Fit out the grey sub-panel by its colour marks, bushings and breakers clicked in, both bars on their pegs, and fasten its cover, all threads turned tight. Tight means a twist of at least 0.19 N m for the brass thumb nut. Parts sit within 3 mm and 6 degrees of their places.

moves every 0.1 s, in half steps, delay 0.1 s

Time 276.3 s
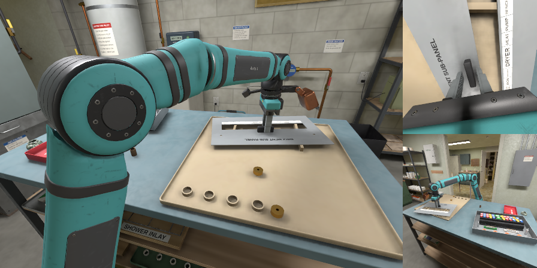C529 R558587408499600500509500600031

hold
hold
R498498500500500500469
hold
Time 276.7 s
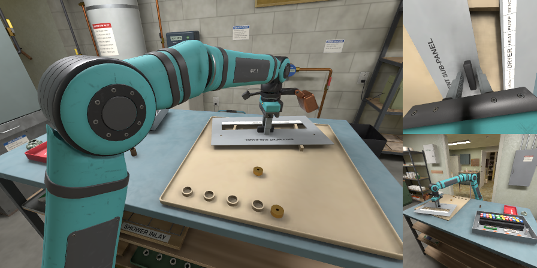C529 R558589407500600500509500600031

hold
R500498498
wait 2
R500476498
R498454498500498498500
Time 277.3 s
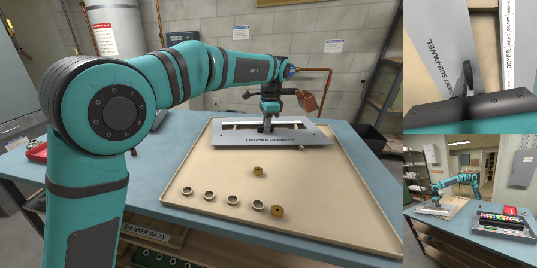C529 R558589408499600500510500600014

R490426503502492498500
R478406506502484498500
R463406513502474500500
R447420520500464500500
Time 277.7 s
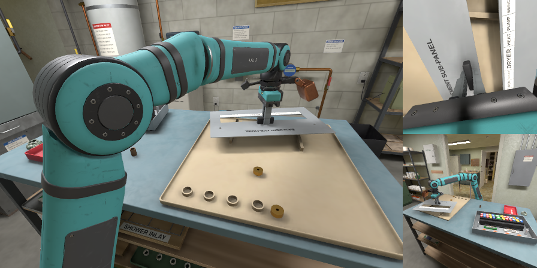C529 R556577408500600499503501600014

R432444528502458500500
R422460532502458500500
R415476535502458500500
R415484535502458500500
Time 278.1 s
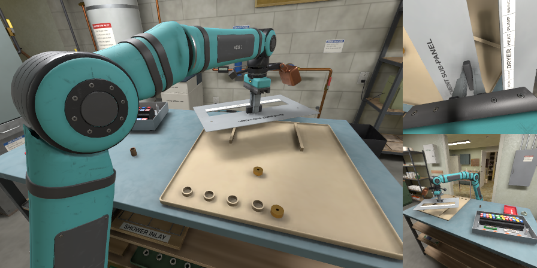C529 R545568413500600499476501597014

R413492535502456500500
R413492535502458502500
R412492533500458502500
R415492535500458502500
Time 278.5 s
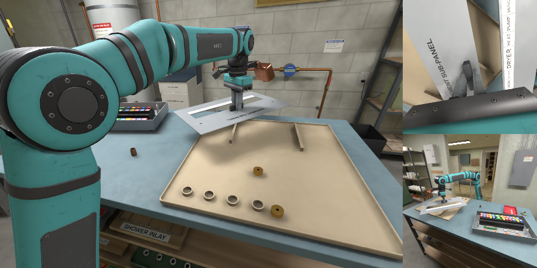C529 R529568420500600499450501587014

R415494535502456502500
R414494533502458502500
R412492533502458502500
R412492533502458500500
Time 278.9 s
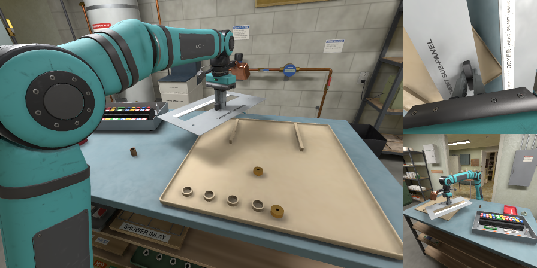C529 R514568426500600499428501569014

R415492535502456502500
R414492533502458502500
R415494535500458502500
R415494535500458502500
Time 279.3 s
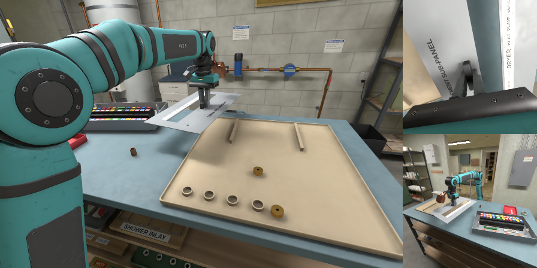C529 R498568432500600500411500546014

R415494535500456502500
R416492533502456502500
R414492533502458502500
R414492531502458502500
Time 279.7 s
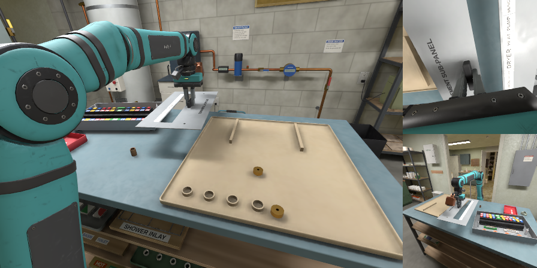C529 R483568439501600500402501519014

R414494533500458502500
R414494533500456502500
R414492533500458502500
R414492533500458502500
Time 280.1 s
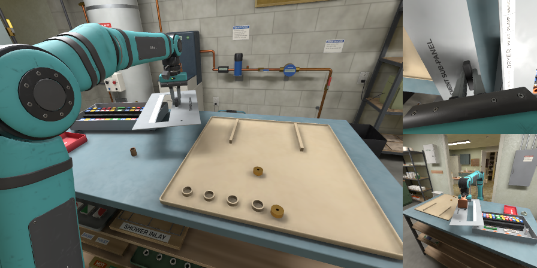C529 R467568445501600500400501491014

R414490533500458502500
R414492533500456502500
R414492533500456502500
R416494533500458502500
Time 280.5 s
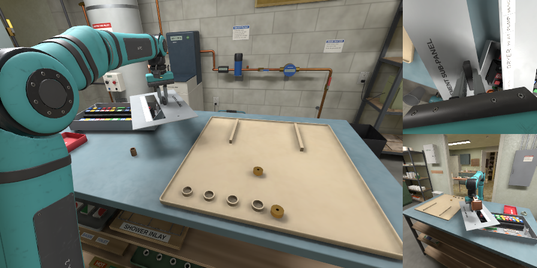C529 R452568451501600500407500463014

R416494533500458502500
R414494533500458502500
R414492533500456502500
R414492533500458502500
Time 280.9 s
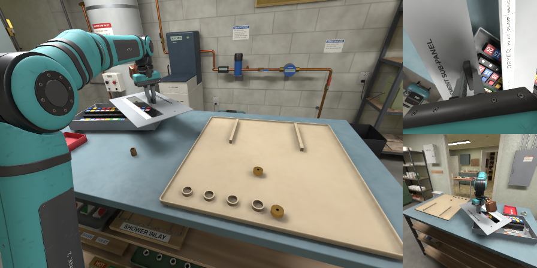C529 R437568458500600500421500439014

R414492533500458502500
R414492533500458500500
R414494533500456500500
R414494533500456500500
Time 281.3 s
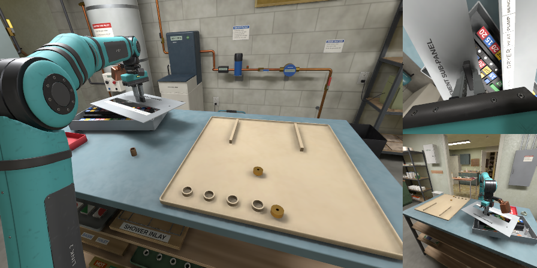C529 R421568464501600500441501419014

R414496531498458502500
R416498531498458502500
R416504531498458502500
R420508530500458502500
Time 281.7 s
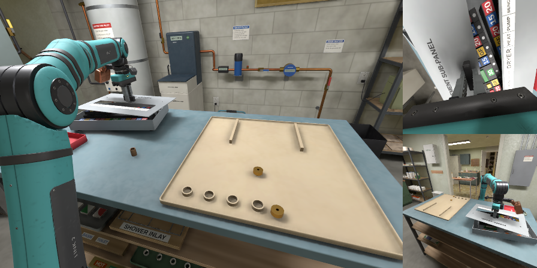C529 R406569470500600500466500406014

R438514523500466500500
R461516513500476500500
R482510503500488500500
hold
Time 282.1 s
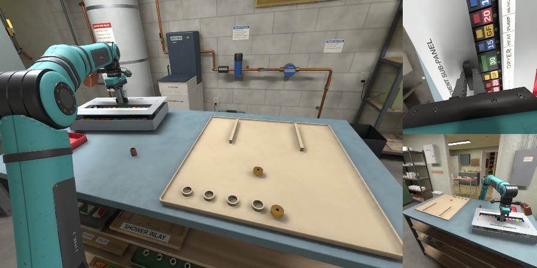C529 R395572475500600500487500401014

hold
hold
R500492498498500500500
hold
hold
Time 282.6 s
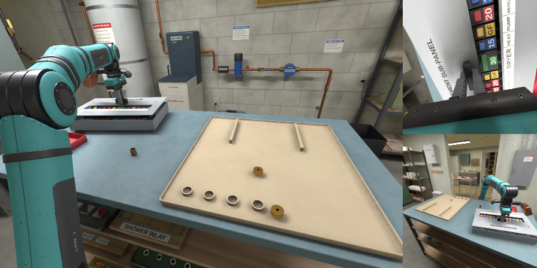C529 R395573475500600500488500401014

R500500496
R500508496
R500516496
R500518496
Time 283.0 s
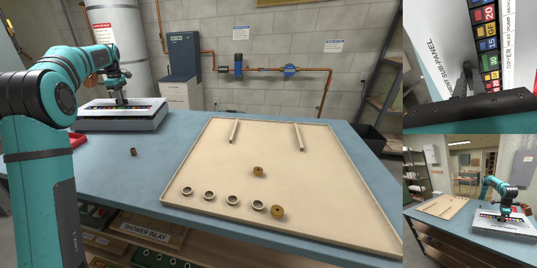C529 R395574475500600500488500401014

R500516496
R500514496
hold
hold
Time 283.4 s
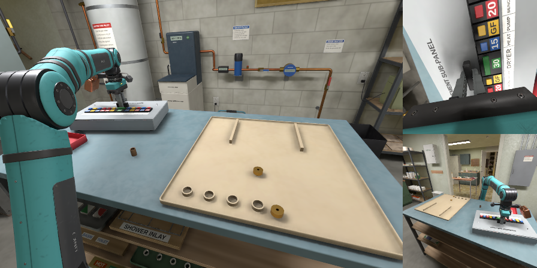C529 R395578475500600500488500401014

R500496498
hold
hold
R500500498500500502511
hold
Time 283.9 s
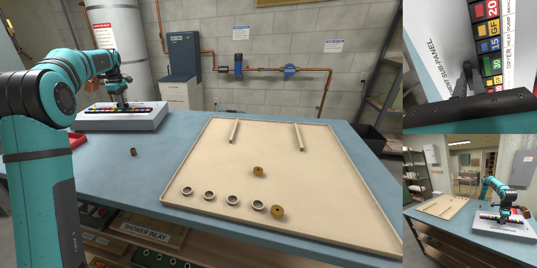C529 R395579475500600500488500401014

hold
hold
R500484498
R500462498
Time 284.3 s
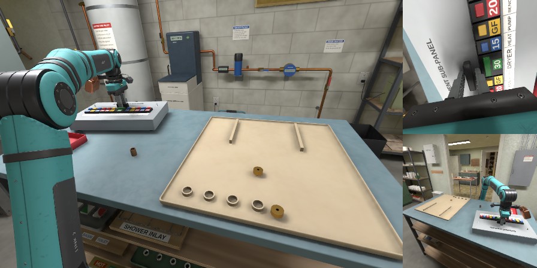C529 R395579475500600500488500401025

R507440491
R520428478
R543432458500500500513
R569450436
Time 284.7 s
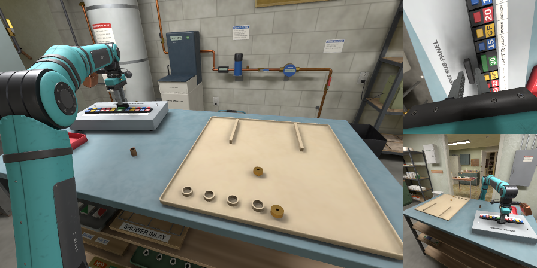C529 R396571474500600500488500401025

R590470421
R601486410500498500500
R603492408
R601496408500496498500
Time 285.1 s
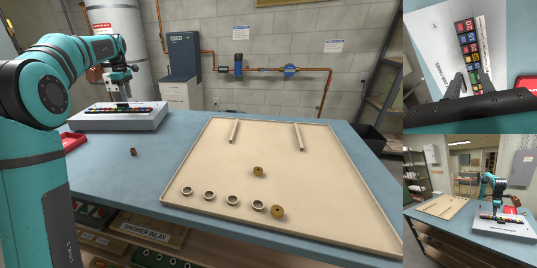C529 R410565462499600500488500401038

R601496410500496498500
R601498410500496498500
R603498410500494500500
R603496408500494500500
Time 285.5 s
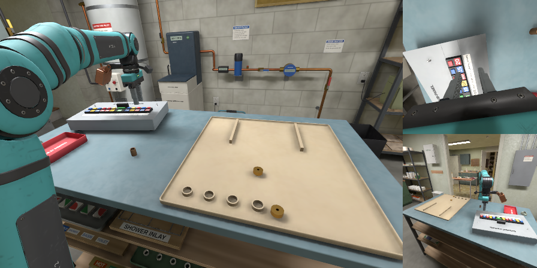C529 R428565446500600500490500400038

R601496410500494500500
R601496410500494498500
R601500410500492498500
R603500410498492498500
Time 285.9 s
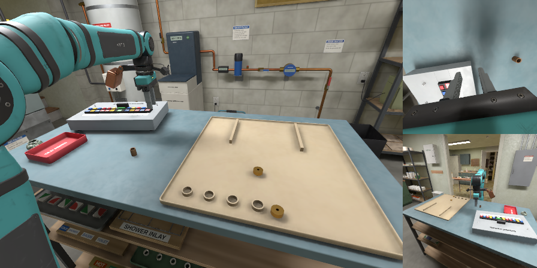C529 R447565430499600500494500400038

R601502408498490500500
R601504410498490500500
R601506408500490500500
R603508410500490498500
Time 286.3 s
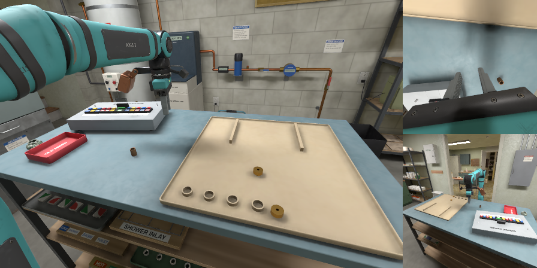C529 R465566414499600500500500400038

R603510410500490498500
R603512410500492498500
R601514410500492498500
R601516410500494498500
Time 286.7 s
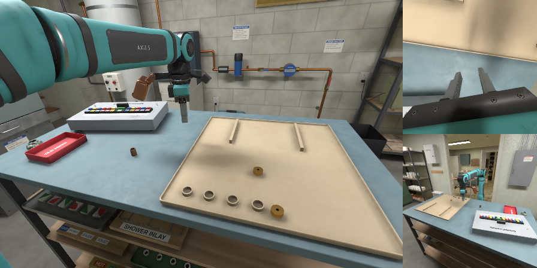C529 R483568399499600500507500400038

R601518412498494498500
R601518412498494498500
R601518412498494498500
R601520412500494498500
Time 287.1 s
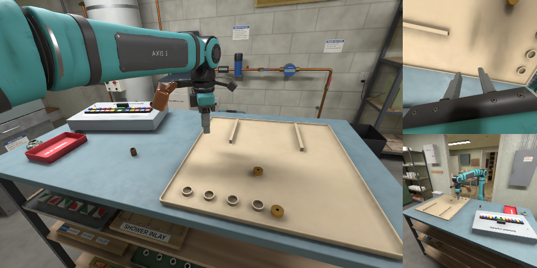C529 R501571383499600500511500401038

R601522412
R601522412500496498500
R597520414
R592520420
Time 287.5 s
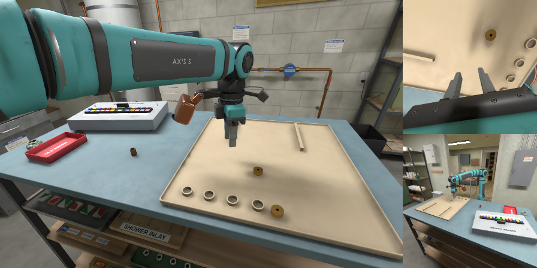C529 R519575367500600501514501401038

R577516432498500500500
R558512451
R534504471
R515500487
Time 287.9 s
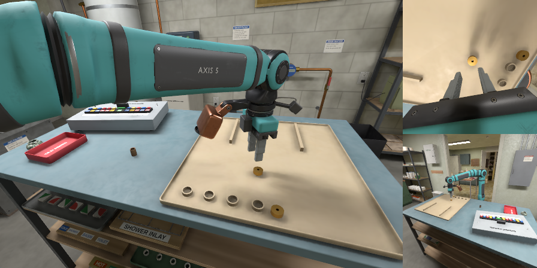C529 R534579355499600500515501401038

hold
hold
hold
R502514498
R506532496500504498500
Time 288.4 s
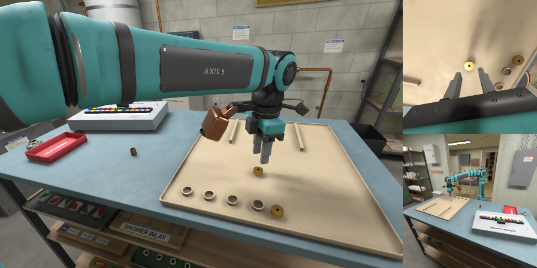C529 R536579353499600500515500401038

R506552496
R502556496
R498550498
R498536498
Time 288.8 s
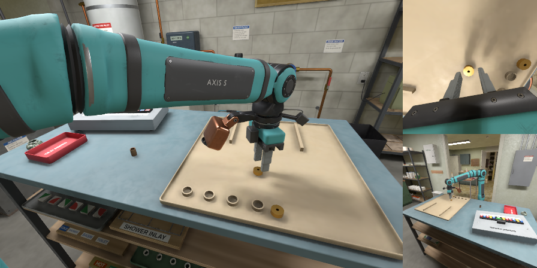C529 R537587353500600500513500401038

R498520500
hold
hold
R498496498500500500462
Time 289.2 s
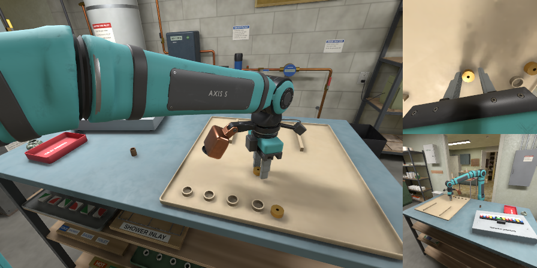C529 R537592353500600500513500401038

hold
hold
hold
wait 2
R498476500
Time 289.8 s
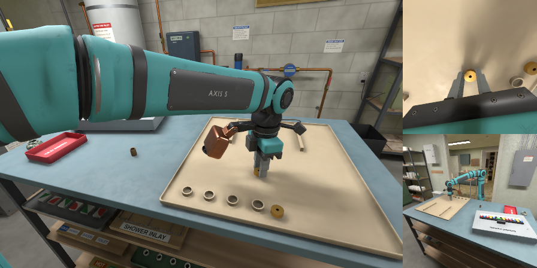C529 R537592353500600500513500401027

R498450500
R494412502
R485388509
R462384525500498500500
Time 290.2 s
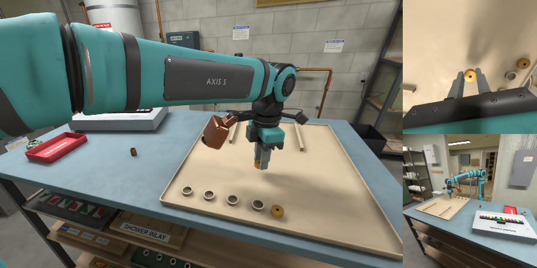C529 R537582353500600500513500401027

R437400543500496500500
R413432561500492500500
R399460572500490500500
R392482579500488502500
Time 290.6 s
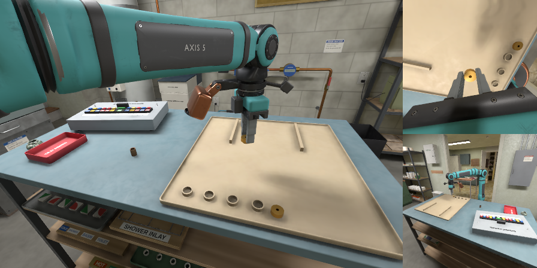C529 R525566361500600499516499401027

R390494581502486502500
R388498581502484502500
R388500579502482502500
R388500579500480502500
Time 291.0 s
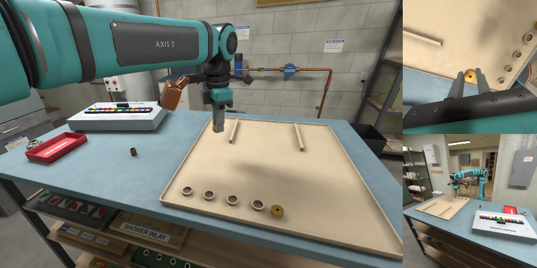C529 R506565375500600499524499403027

R388500579500476502500
R388500579502474502500
R388500579502472502500
R388500579502470502500
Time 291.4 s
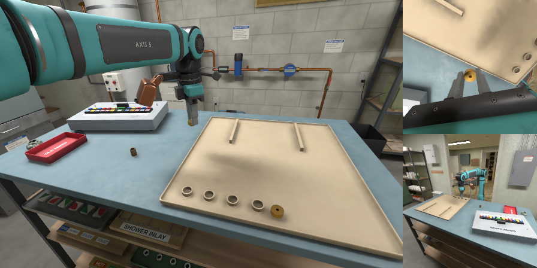C529 R486565390500600500538499407027

R388500581500468500500
R388500581500464500500
R388500581500462502500
R390500579500460502500
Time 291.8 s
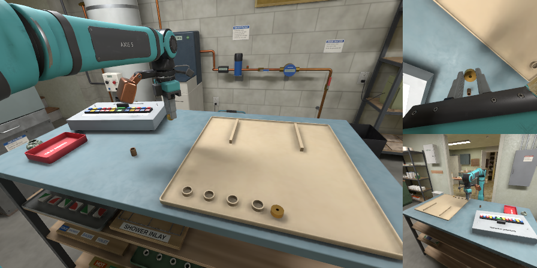C529 R467565404501600499556499417027

R390500579500458502500
R390498579502456502500
R390498579502454502500
R390498579502454502500
